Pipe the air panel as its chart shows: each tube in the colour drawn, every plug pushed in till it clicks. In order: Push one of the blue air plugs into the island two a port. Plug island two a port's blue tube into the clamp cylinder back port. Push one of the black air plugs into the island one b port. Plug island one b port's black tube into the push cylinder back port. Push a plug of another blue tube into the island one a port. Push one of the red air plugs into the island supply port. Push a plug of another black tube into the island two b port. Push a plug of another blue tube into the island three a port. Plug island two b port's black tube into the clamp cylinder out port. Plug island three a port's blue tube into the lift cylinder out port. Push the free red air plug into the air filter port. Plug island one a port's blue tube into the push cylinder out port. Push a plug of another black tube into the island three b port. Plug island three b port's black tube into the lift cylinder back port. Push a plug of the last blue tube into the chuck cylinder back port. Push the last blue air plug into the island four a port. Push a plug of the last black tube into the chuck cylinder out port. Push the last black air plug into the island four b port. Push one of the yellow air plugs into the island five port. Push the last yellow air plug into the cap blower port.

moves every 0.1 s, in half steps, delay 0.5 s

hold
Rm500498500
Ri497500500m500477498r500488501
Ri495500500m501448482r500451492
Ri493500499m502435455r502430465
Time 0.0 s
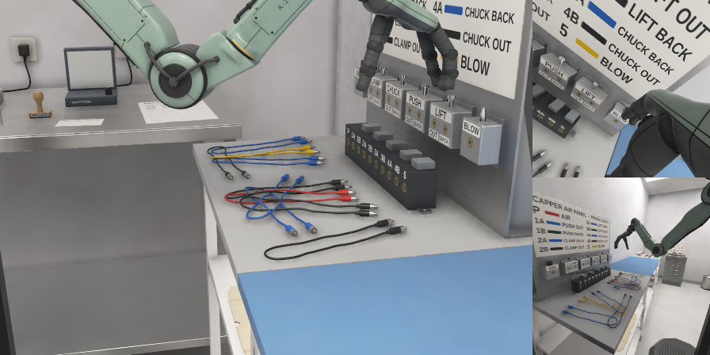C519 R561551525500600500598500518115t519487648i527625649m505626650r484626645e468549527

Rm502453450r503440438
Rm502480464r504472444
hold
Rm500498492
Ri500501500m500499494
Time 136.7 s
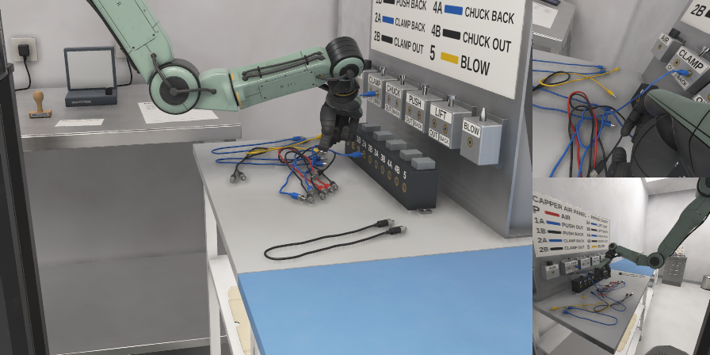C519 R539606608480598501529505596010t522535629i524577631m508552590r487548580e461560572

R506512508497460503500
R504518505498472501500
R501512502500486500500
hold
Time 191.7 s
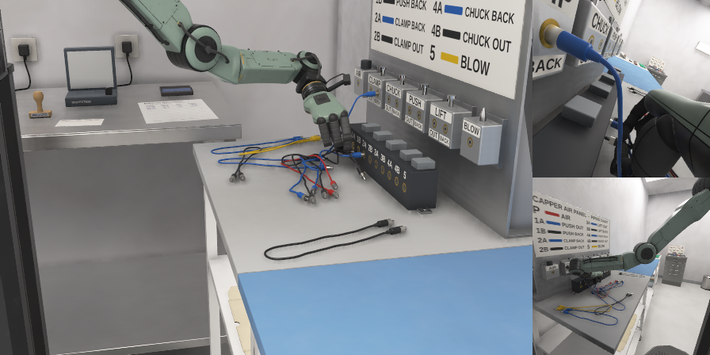C519 R551613622527594477508474404000t522543629i525568632m508554576r486552567e464547612

hold
hold
hold
hold
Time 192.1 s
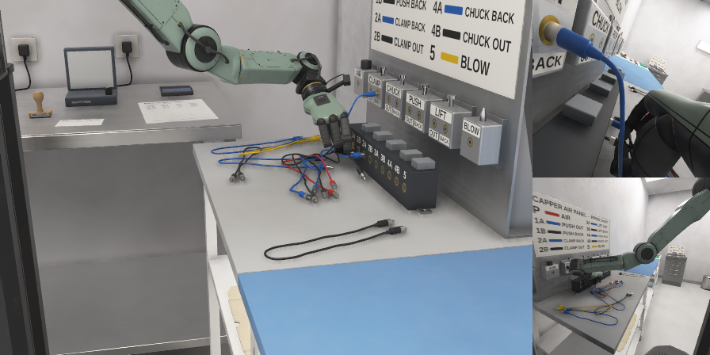C519 R551613622527594478508475404000t521543629i525568632m508554574r486553566e464547612

hold
hold
hold
hold
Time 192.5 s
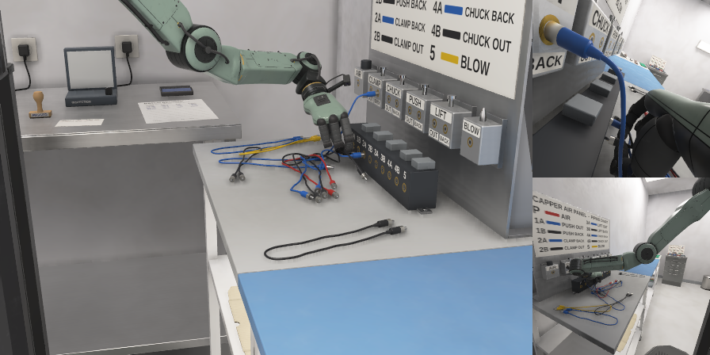C519 R551613622527594478508475404000t522543629i527567632m508554575r486552567e464547612

hold
hold
hold
hold
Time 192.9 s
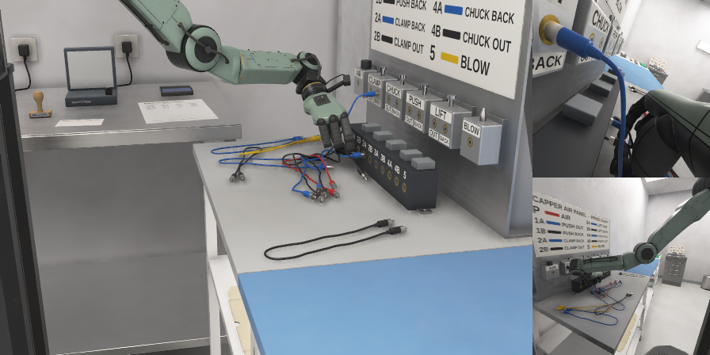C519 R551613622527594478508475404000t522543629i527567632m508554575r486552567e464547612

hold
hold
hold
hold
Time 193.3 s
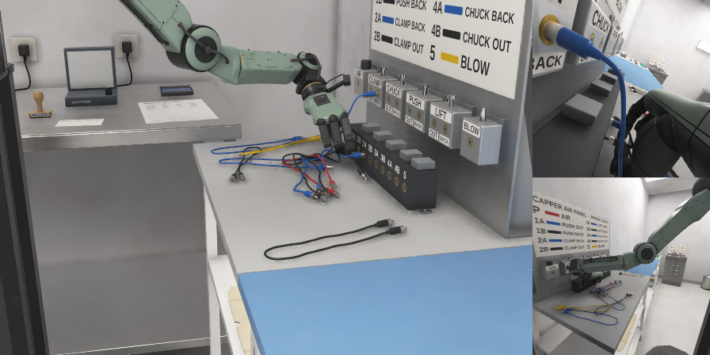C519 R551613622527594478508475404000t522543629i527567632m508554575r486552567e464547612

hold
hold
hold
hold
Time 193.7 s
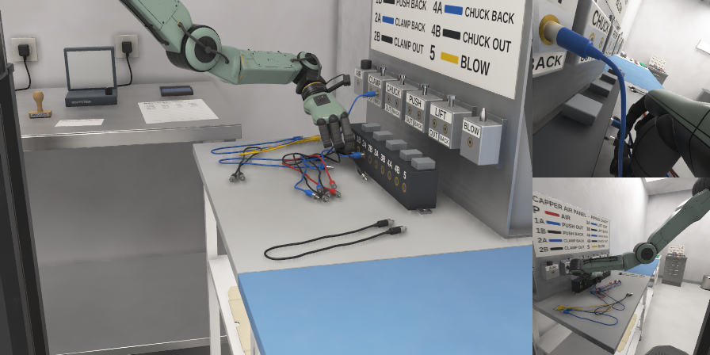C519 R551613622527594478508475404000t522543629i527567632m508554575r486552567e464547612

hold
hold
hold
hold
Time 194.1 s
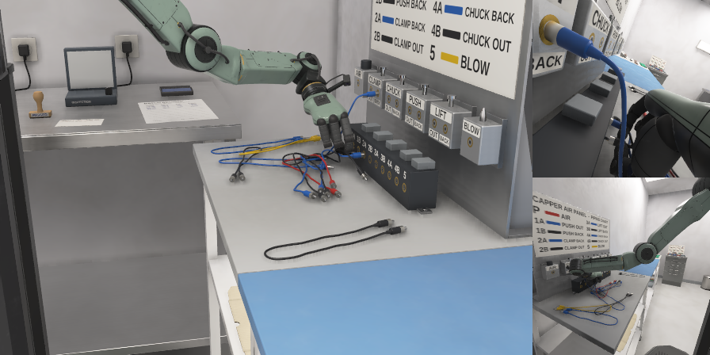C519 R551613622527594478508475404000t522543629i527567632m508554575r486552567e464547612

hold
R500500500501498494500
R500498500502492486500
R498498501504488479500
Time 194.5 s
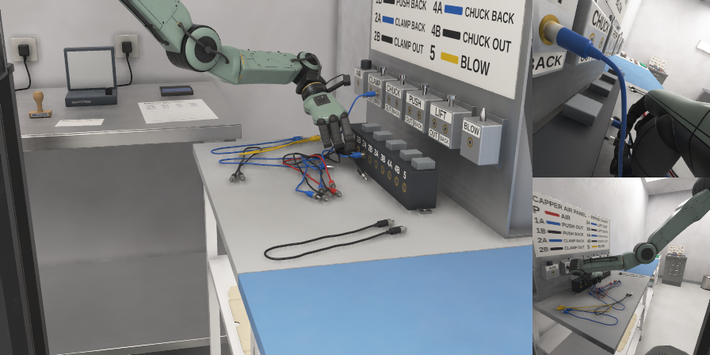C519 R551613622527594478508475404000t522543629i527567632m508554575r486552567e464547612

R498496501504486476500t502513494i501486492
R503496500502488480500t502512494
R508500501501494489500i499487492
R511502501t503515492i496487492
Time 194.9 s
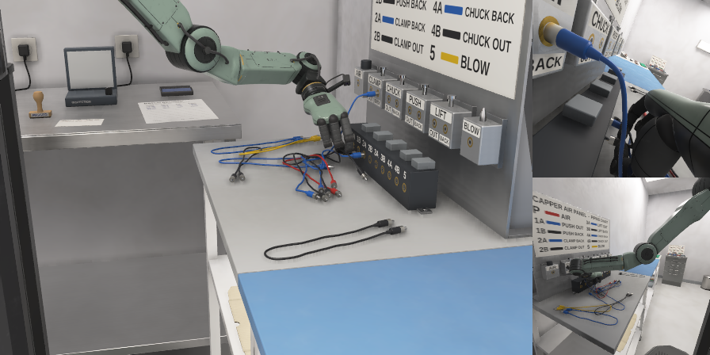C519 R551613622528593478508475404000t522543629i527567632m508554575r486552567e463548611

R511500501
R510498502t504513493i500487492
Rt505516492i497487492
R504500499t506518490i496486491
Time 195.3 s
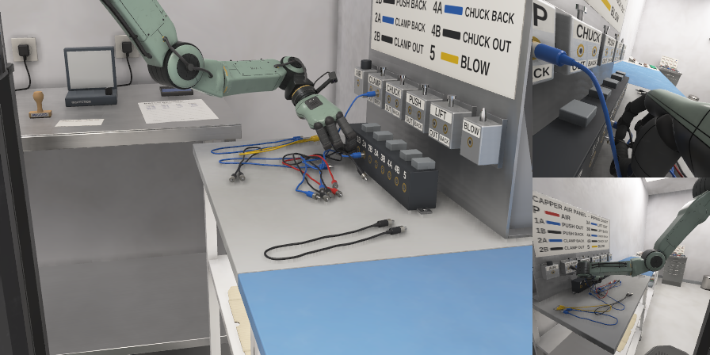C519 R552612622544588484514476404000t521542630i531565631m508554575r486552567e454556606

Rt507520489i498483489
Rt508522488i504479485
Rt508524486i505477483
hold
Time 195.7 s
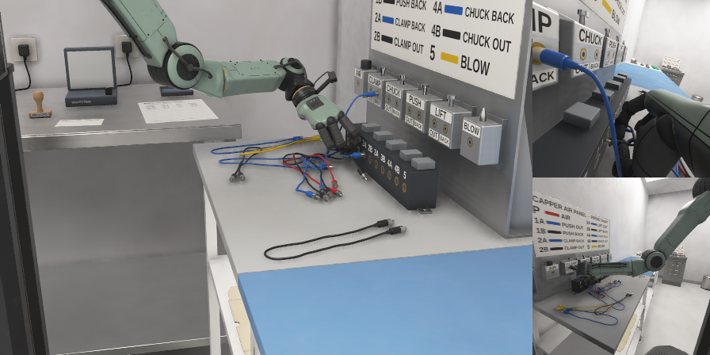C519 R553612623546588484514476404000t519543629i532563631m508554575r486552567e454555606

hold
hold
hold
hold
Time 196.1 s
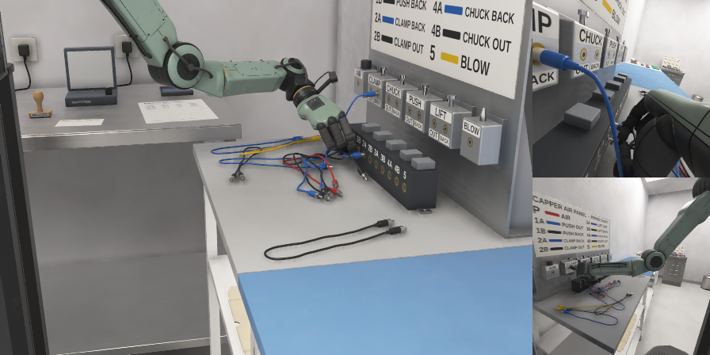C519 R554612623546588484514476404000t517543629i525565632m508554575r486552567e454555606

R506500501
R510500502
R513500503
R515498503
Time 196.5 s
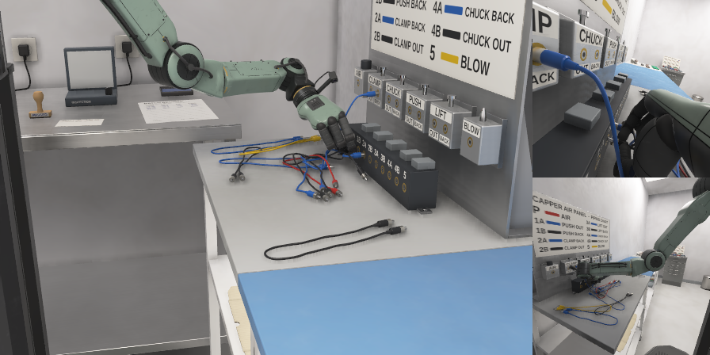C519 R554612623546588484514476404000t517543629i525565632m508554575r486552567e454555606

R517500505
R518500503
R518500503
R518500503
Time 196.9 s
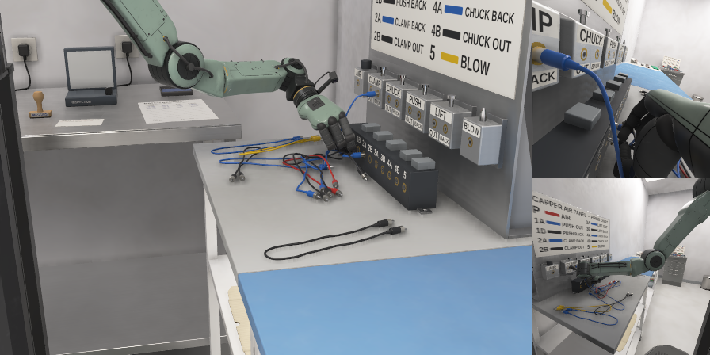C519 R554612623546588484514476404000t517543628i525565632m508554575r486552567e455555606

hold
hold
hold
hold
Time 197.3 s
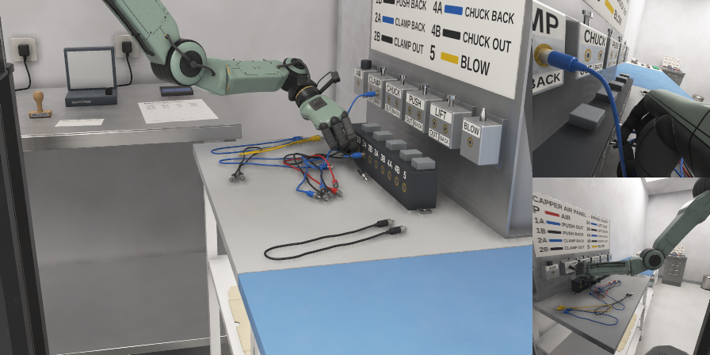C519 R555612623546587485514476404000t512544628i525564631m508554575r486552567e456554607

hold
Rt516523488i504480485
hold
hold
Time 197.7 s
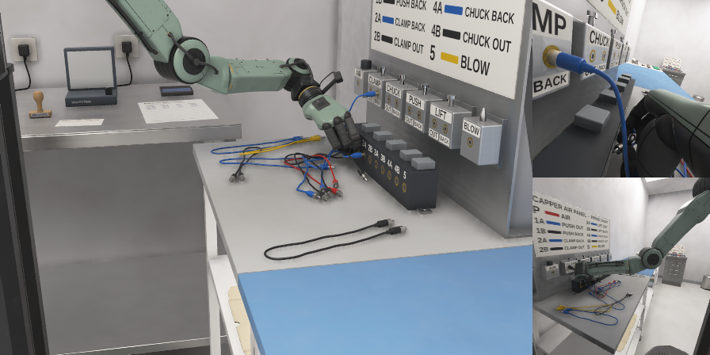C519 R557612623546587484514476404000t509545627i526562631m508554575r486552567e458553608

hold
R496498498
R486498498t516520491i504483488
R476502496t515517493i503485490
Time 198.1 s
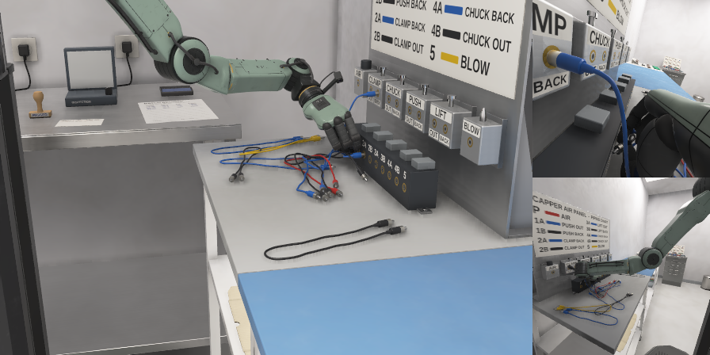C519 R557612623546588485514476404000t509545627i526562631m508554575r486552567e458553608

R472502494t515513496i502489493m500500499r500501499
R472500494t514509498i501493495m500501498r500501498
R476500496t513507498i501494496m500500499r500501499
R486500498
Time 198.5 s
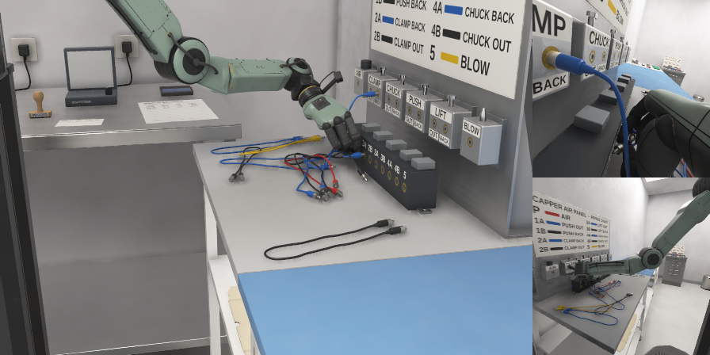C519 R557611623546587485514476404000t509545627i526562631m508554575r486552567e457553607

Ri502492495m500499501r500500501
Rm500499502
Rr500499502
Rm500500502
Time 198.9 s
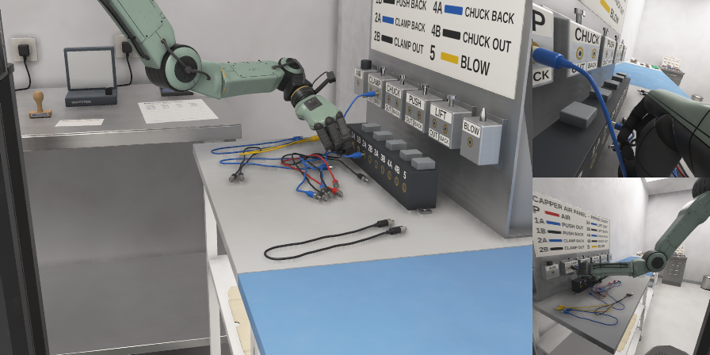C519 R551612622546588485514476404000t513543629i525564633m508555574r486552566e452557605

R503502500501504504500t505508497
R503504500501510507500
R506504501501514507500
R506504501502514509500
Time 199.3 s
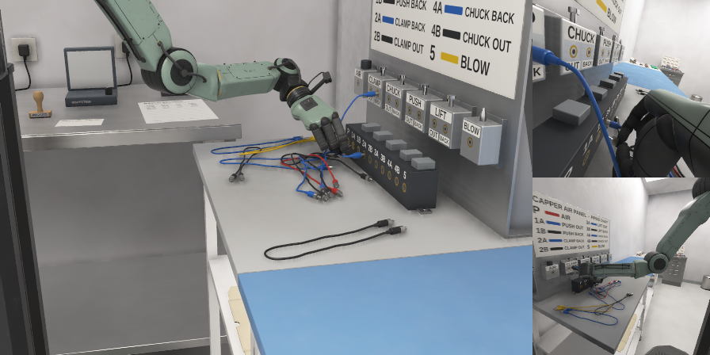C519 R549612622546588484514476404000t518542630i525566633m508554575r486552566e451558604

R504504499502514512500t504509496
R503504497502514512500
R504504499502514509500
R504504499501512507500t504509497
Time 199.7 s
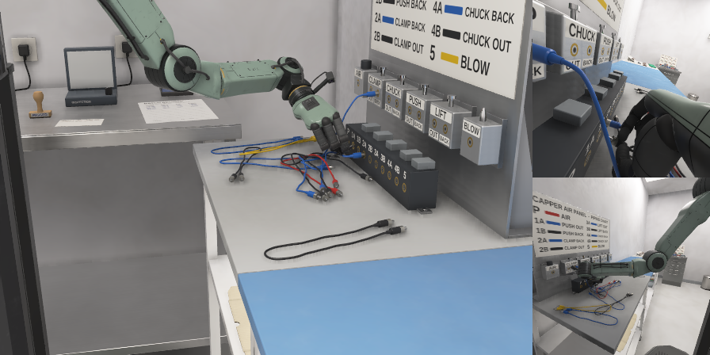C519 R550612622543589483511476403000t519542630i525566633m508554576r486552568e453556606

R503502500501506504500
hold
hold
hold
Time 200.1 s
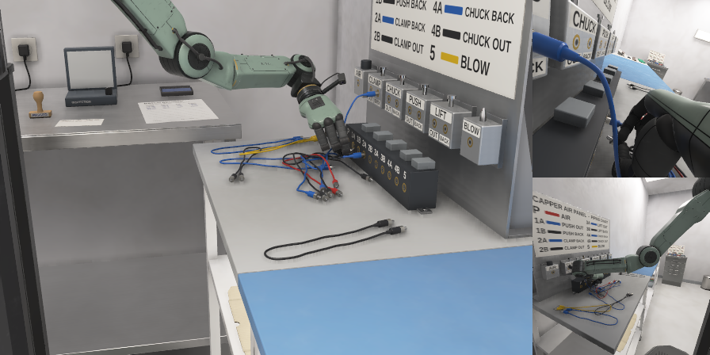C519 R550613622534592480502478403000t519542630i525566633m508554576r486552568e461550610

hold
hold
hold
hold
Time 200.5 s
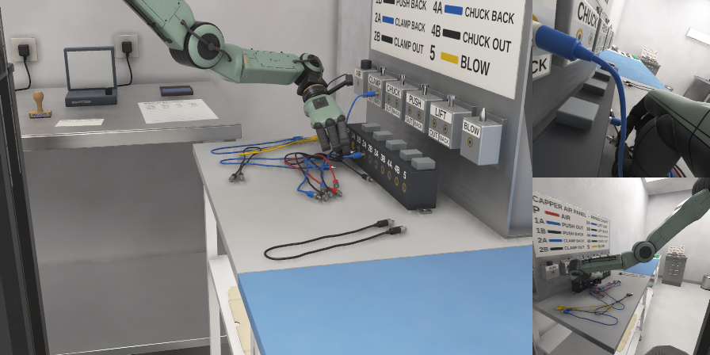C519 R551614622530593479498478402000t519542630i525566633m508554576r486552568e465546612

hold
hold
hold
hold
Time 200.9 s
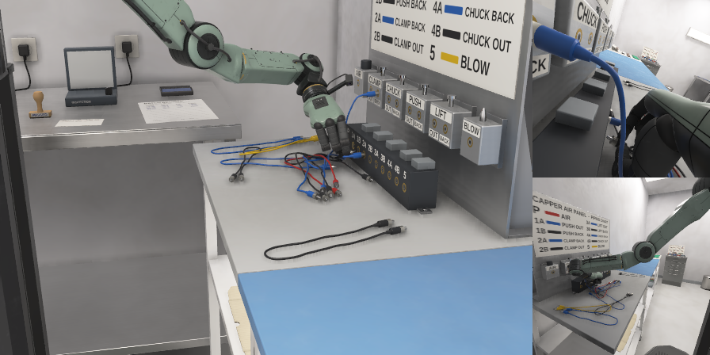C519 R551614621530593479498479402000t519542630i525566633m508554576r486552568e465546612

hold
hold
hold
hold
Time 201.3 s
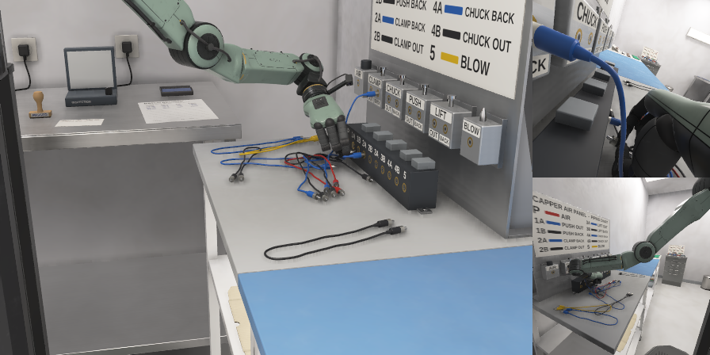C519 R551614621530593479498479402000t519542630i525566633m508554576r486552568e465546612

hold
hold
R501498502
R504498502
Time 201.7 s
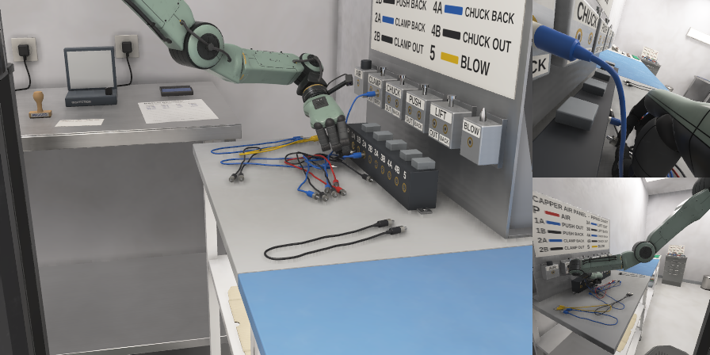C519 R551614621530593479498479402000t519542630i525566633m508554576r486552568e465546612

R507500502
R508500501
R508498501
R506498501
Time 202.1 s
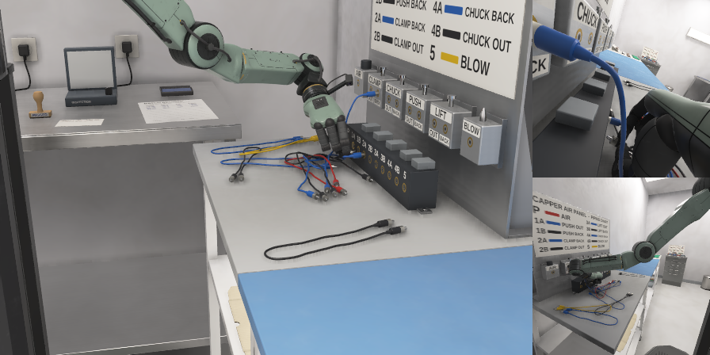C519 R551614621530593479498479402000t519542630i525566633m508554576r486552568e465546612

R506496501
R506494501
R504492499
R507492499t504510496i501491495
